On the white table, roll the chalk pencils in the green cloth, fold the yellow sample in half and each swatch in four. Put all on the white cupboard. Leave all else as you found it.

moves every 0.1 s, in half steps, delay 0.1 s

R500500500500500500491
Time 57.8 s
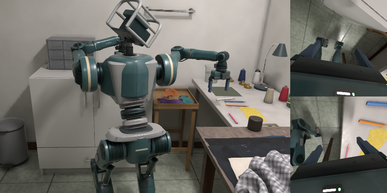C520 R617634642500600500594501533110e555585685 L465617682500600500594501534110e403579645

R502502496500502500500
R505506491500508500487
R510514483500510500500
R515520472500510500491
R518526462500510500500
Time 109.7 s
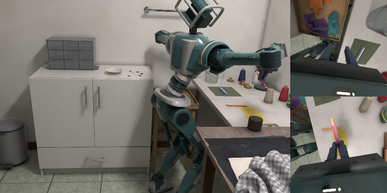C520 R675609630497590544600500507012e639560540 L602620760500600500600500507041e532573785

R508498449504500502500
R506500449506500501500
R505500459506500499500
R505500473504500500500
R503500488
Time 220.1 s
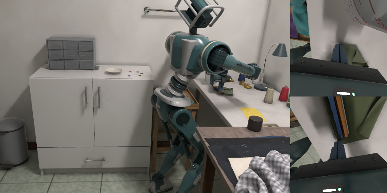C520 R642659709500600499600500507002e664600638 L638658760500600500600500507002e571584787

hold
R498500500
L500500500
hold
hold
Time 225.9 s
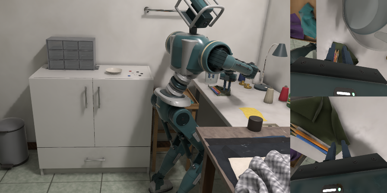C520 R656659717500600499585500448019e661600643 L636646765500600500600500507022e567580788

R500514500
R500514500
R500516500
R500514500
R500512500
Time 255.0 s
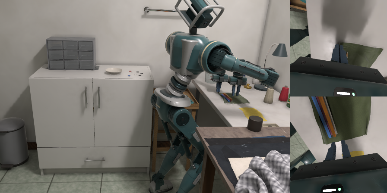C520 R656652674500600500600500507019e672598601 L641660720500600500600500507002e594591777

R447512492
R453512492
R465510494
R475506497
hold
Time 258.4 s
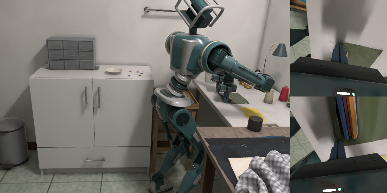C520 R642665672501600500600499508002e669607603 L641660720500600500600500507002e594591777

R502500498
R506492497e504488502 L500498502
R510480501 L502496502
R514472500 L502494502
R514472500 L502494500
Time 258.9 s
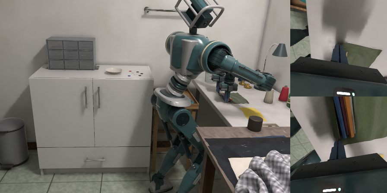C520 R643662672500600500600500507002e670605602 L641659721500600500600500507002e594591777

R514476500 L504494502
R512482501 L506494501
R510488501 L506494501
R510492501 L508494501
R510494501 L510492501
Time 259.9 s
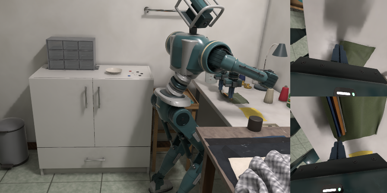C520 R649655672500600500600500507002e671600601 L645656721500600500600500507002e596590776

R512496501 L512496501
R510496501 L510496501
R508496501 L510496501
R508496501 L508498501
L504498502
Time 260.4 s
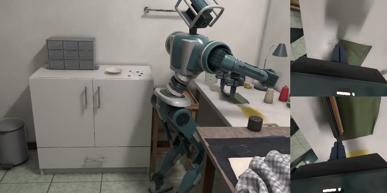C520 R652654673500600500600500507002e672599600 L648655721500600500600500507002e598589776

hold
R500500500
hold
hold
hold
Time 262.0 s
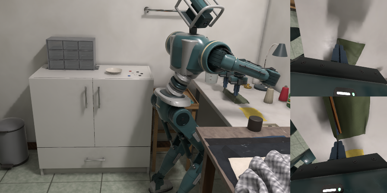C520 R658650672500600500600500507002e673597599 L653651722500600500600500507002e601588774

R512496501 L512496501
R510496501 L510496501
R508496501 L506496501
L504498502
R502500500
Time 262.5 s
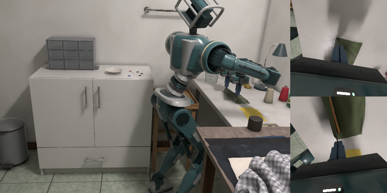C520 R660649672500600500600500507002e673596599 L656650722500600500600500507002e602587773

hold
hold
hold
R504502500498500504500 L502502500500500504500
R508504501499500508500 L506504501499500508500
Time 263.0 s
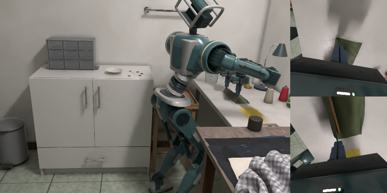C520 R660650672500600500600500508002e673596599 L656650722500600500600500507002e602587773

R514508502499500512500 L510506501499500512500
R520510502499500512500 L512510501499500512500
R520512502499500510500 L512512501499500510500
R518512502499500510500 L512510501499500510500
R514512500499500510500 L510510501499500510500
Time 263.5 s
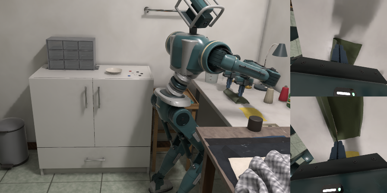C520 R665652673490599499599510507002e672597599 L659653722489599499599511507002e607588769

R510512501499500512500 L508510501499500510500
R508512501499500512500 L504512502499500512500
R508512501499500512500 L504512502501500512500
R506514501499500512500 L504512500499500512500
R504514500497500512500 L502510502499500512500
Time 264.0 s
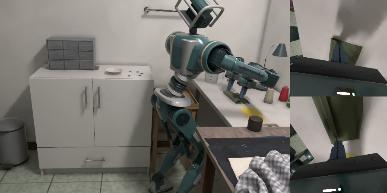C520 R668656673478598499597522507002e672599599 L661655723479598499597521507002e611590765

R502512500497500510500 L502510500499500512500
R500512500499500510500 L502510500499500510500
R500512500499500510500 L500510500499500510500
R498512500499500510500 L498510500499500510500
R498512500499500510500 L498510500499500510500
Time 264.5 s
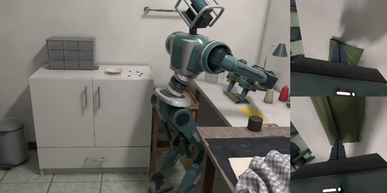C520 R668659673468595497595532507002e671601601 L661658723468595498594532507002e615592760

R498510500499500510500 L498510500501500510500
R498508500499500508500 L498510500501500508500
R498510498501500506500 L498508500501500506500
R496510498500500504500 L498508502498500504500
R498508500498500504500 L498508500498500504500
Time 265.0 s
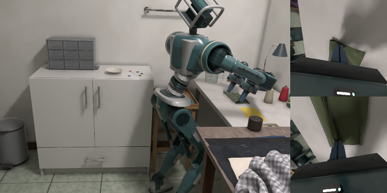C520 R667662673461592497592539507002e670603603 L661661723461592498592539507002e617593757

R498506500498500504500 L498506500500500504500
R496506498498500504500 L498504500500500504500
L498502500500500504500
R500500500500500502500
hold
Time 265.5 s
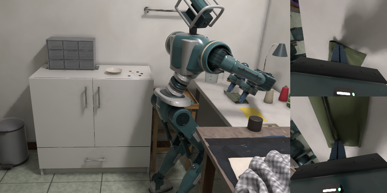C520 R667663673458591496591542506002e670604603 L660662723458591497590542507002e618594755

hold
hold
R500500500500500498510 L500500500500500498510
R502500500501500492506e503490496 L500500502501500492506
R502500500503500488508 L502500502501500488507
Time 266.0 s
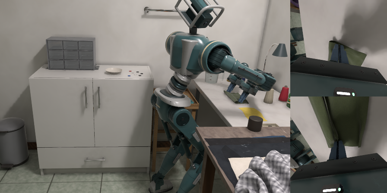C520 R667663673459591497591541506008e670604603 L660662723459591497591541507009e618594755

R500498500502500486500 L502500500500500486500
R500500500500500484500 L502500498502500484500
R502500500501500478500 L502500500501500478500
R502502500503500471500 L502502500501500472500
R504504502503500471500 L502502500502500470500
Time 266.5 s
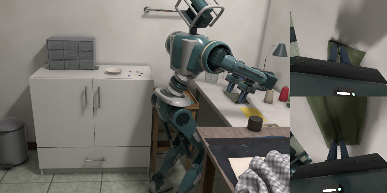C520 R667663673476597498597524507012e671602601 L661662723475597498597525507012e613593761

R504504502503500473500 L504502500503500473500
R506502499502500480500 L506502499500500482500
R508502499501500488500 L508502499499500488500
R512502501499500492500 L512502501501500492500
R514502500499500492500 L514502500501500494500
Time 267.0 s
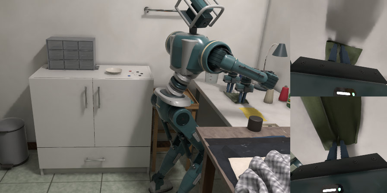C520 R669664673495600500600505507012e671601599 L662663723495600500600505508012e607592767

R516502502501500492500 L516500502501500492500
R516500502501500494503 L516500502499500492503
R514496500 L514496502
R514492500 L514492502500500500505
R514486502 L516486500
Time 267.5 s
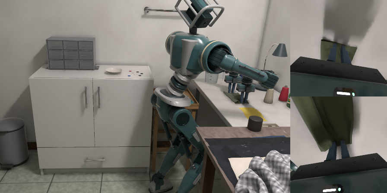C520 R673663673500600500600500507015e671600599 L666662723500600500600500508017e608593767

R512480503500500500505 L514482502500500500503
R510480503 L514480502
R512484503 L516482502
R516486502 L520486502
R516488502 L522490501
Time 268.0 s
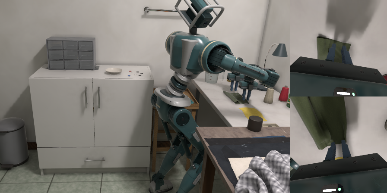C520 R677659674500600500600500507020e672598600 L671658724500600500600500508020e610590766

R517490504 L524490501
R517492504 L525492503
R514494502 L520494502
R510496501 L514496502
R506498501
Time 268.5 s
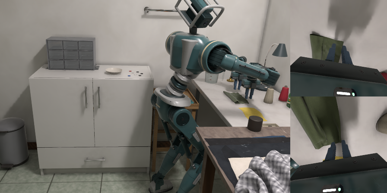C520 R681657675500600500600500507020e673597601 L677655724499600500600501508020e613589762

hold
hold
L500500500
R500502500 L500502500502500500500
R500510500 L502510500
R502520500 L506518499
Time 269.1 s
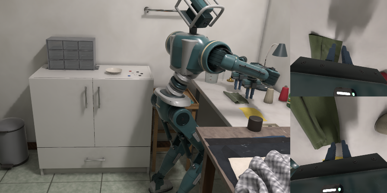C520 R682657675500600500600500507020e673596601 L677656724500600500600500508020e614589762

R502526500 L506526501
R502528500 L506528501
R502522500e500502502 L504522500
R502516498 L502516498
R500510500 L500512500
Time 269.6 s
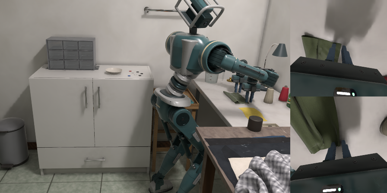C520 R682663675500600500600500507020e672599601 L679662724500600501600500508020e615592760

R500510500 L500510500
R500508500 L500508500
R500506500
L500504500
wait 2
R500504500500500500494 L500504500500500500494
hold
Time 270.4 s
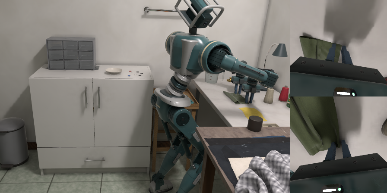C520 R682665675500600500600500507020e672599602 L679664724500600501600500508020e615593759

hold
hold
R500504500500500500495 L500504502500500498494
hold
R500504500500500498497 L500504500500500500497
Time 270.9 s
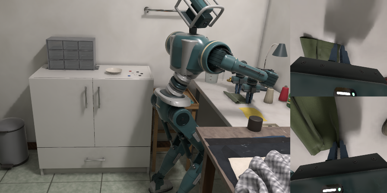C520 R682665675500600500600500507008e672599602 L679664724500600501600500507007e615593759

hold
R502504498500500500500
hold
R500504500500500500497 L502504500498500500497
R500504500
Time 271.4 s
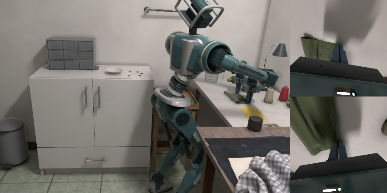C520 R682665675500600500600500507006e672599601 L679664724500600501600500507002e615593759

L500504500500500500500
hold
hold
R500496498 L498496500
R498488498 L498484500
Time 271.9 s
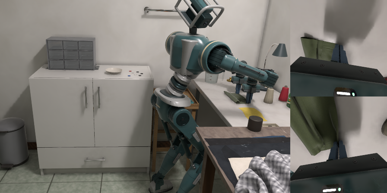C520 R682665675501600500600499507006e672599601 L679664724500600500600500507002e615593759

R496476500 L496472500
R496470500 L494466501e497476510
R494472499 L490468499
R490478497 L490472499
R488480499 L486476500
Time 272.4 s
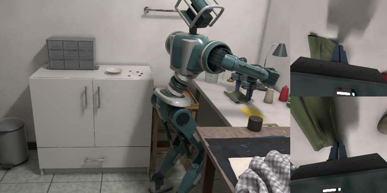C520 R681659674501600500600499507006e673597601 L677657724500600500600500507002e614589762

R486478500 L484476498
R486480498 L482478498
R484484498 L480480498
R482486498500500498500 L480482498500500498500
R482488498500500496500 L478484499500500496500
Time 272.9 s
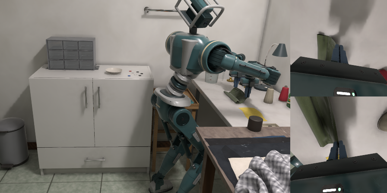C520 R677653674501600500600499507006e673595600 L673650724500600500600500507002e611586765

R482488498499500494500 L478486499500500496500
R480490498499500494500 L476488499501500494500
R480492498501500494500 L475490497501500494500
R478494499501500494500 L473494497499500494500
R480498498501500494500 L476498499499500494500
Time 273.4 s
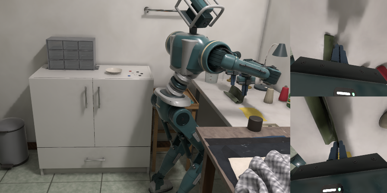C520 R672650674506600500600494507006e673594599 L666647723506600501600494508002e606584770

R480500498499500494500 L476500499501500494500
R480502498499500494500 L476502499501500494500
R480502498501500492500 L476502499501500494500
R480504498501500492500 L476504499499500492500
R480504498501500492500 L475504497499500492500
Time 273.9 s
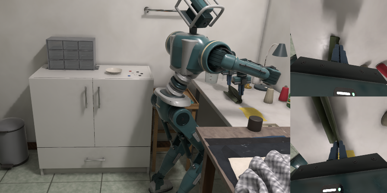C520 R666650673513599501599487507006e673595600 L659646723512599502599488508002e601584775

R480506498501500492500 L473508497501502492500
R480510498499500490500 L473512497501500490500
R480514498499500488500 L473516497501500488500
R482514500501500488500 L478518499501500488500
R486514498501500490500 L482518500501500490500
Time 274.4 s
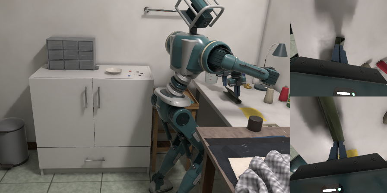C520 R660652673522598501597478507006e673597602 L652649722521598502597479507002e594586779

R492512499501500492500 L486518498501500492500
R492514499501500492500 L490518499501500492500
R494514499501500492500 L492520499501500490500
R496518500501500490500 L494524499501500488500
R500520500500500486500 L498526500501500488500
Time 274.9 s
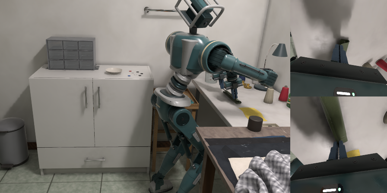C520 R658656673530595502595470507006e672599604 L649654722530595503595470507002e589590780

R502520500502500486500e497504512 L502528502501500488500
R502518500503500488500 L504526500500500486500
R500516500501500492500 L504518500501500490500
R498514500500500496500 L500510500
R498510500500500498500 L498506500500500498500
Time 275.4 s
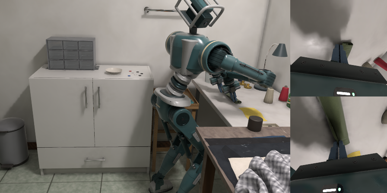C520 R658661673541591503591459507006e671601606 L649661722541591503591459507002e586594781

R496506498500500498500 L498504500
L498502500500500498500
hold
hold
L502500500
